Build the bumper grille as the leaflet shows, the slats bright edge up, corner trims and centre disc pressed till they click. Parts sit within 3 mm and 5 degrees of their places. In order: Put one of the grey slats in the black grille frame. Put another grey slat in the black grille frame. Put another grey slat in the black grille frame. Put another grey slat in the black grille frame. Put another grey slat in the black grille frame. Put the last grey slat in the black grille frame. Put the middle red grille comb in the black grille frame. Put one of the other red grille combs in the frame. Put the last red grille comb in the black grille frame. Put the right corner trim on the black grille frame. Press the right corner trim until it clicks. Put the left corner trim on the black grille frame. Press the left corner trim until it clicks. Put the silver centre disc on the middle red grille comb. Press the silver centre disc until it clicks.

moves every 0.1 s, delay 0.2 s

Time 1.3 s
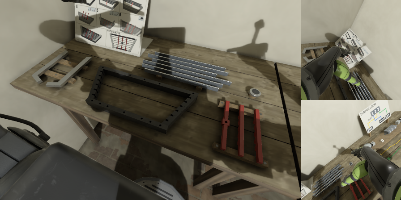C552 R588529286463550578592510537096t515488623i521606624m504606625r487607622l472604602e629547199 L472520352562546564574493433096t515512623i521394624m504394625r487393622l472396602e389514294 E525552

hold
R500497500 L500497500
R500491500e500492500 L500491500e500492500
R500484500e500483499 L500484500e500484500
R500478500e500479502 L500478501e500479500
R500475500e501479506 L500475501e501477499
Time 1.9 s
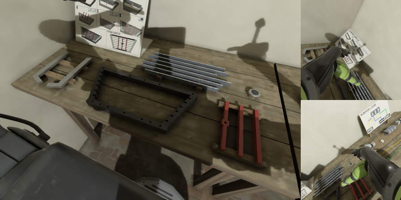C552 R588528286463550578592510537096t515488623i521606624m504606625r487607622l472604602e629548200 L472520352562546564574493433096t515512623i521394624m504394625r487393622l472396602e389515294 E525552

R500475501e501479505 L500475500e500478499
R500478501e500479501 L500479500e500480500
R500481500e500480498 L500481500e500481500
R500482499e500482498 L500482499e500482500
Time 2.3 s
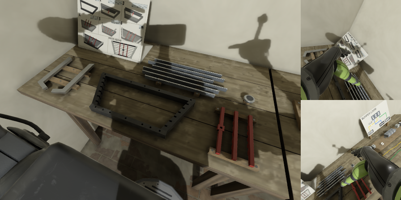C552 R588527286463550578592510537096t515488623i521606624m504606625r487607622l472604602e629548202 L472518352562546564574493433096t515512623i521394624m504394625r487393622l472396602e389514293 E525552

R499482499e500482500 L500481499e500482500
R499481500e500482500 L500481500e500482500
R500482500e500482500 L500482500e500482500
R500486500e499483495 L499486500e499484501
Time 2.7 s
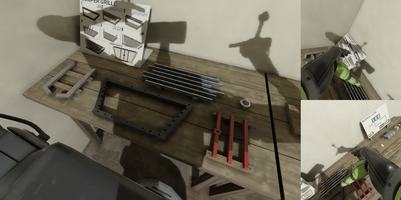C552 R588527286463550578592510537096t515488623i521606624m504606625r487607622l472604602e629548201 L472518352562546564574493433096t515512623i521394624m504394625r487393622l472396602e389514293 E525552

R500493500e499488492 Le499490502
hold
L500500499
hold
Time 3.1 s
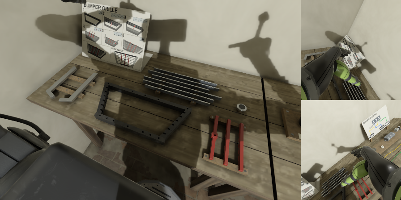C552 R588529286463550578592510537096t515488623i521606624m504606625r487607622l472604602e629548199 L472521352562546564574493433096t515512623i521394624m504394625r487393622l472396602e389514294 E525552

hold
hold
B500507501
B500520504
B500534507
